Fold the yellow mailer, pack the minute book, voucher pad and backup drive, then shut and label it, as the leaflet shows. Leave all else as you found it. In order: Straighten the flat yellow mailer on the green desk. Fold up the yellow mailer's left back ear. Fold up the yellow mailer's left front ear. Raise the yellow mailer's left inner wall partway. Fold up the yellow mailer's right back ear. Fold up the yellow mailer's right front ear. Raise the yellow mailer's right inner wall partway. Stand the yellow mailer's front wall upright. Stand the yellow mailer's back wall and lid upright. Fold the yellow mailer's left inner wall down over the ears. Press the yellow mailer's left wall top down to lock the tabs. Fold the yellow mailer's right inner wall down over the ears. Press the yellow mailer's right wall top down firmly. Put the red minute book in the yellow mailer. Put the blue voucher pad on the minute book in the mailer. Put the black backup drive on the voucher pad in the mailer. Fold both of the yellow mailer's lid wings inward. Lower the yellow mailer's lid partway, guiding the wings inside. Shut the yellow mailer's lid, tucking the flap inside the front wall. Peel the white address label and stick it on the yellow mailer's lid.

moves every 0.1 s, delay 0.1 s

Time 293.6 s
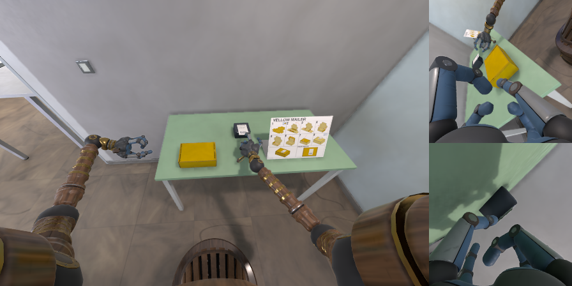C549 R555694425496526596499403526040t500478679i474500614m500538680r406500679e605662264 L397670380593536505502509400015t500500678i534500632m500466632r466500632e360636276

Rm500493501
Rm500491499
Rm500490498
hold
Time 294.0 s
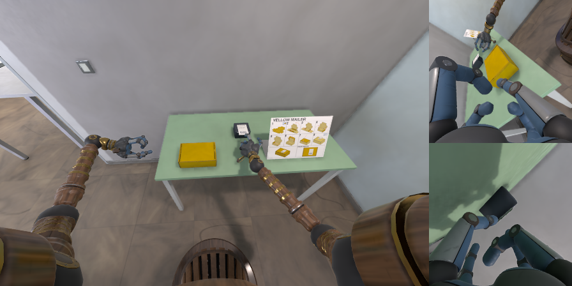C549 R555694425496526596499403526031t500478679i474500614m500528680r405500679e605662264 L397670380593536505502509400015t500500678i534500632m500466632r466500632e360636276

hold
R500500503
R500500508
R500501514
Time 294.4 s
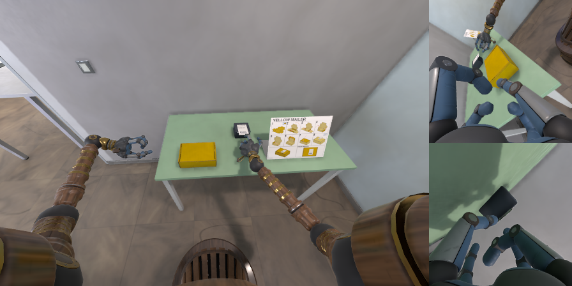C549 R554694426496526596499403526025t500478679i474500614m500523679r405500679e604662265 L397670380593536505502509400015t500500678i534500632m500466632r466500632e360636276

R500501519
R499501520
R500501518e496495522
R500500515e497495519
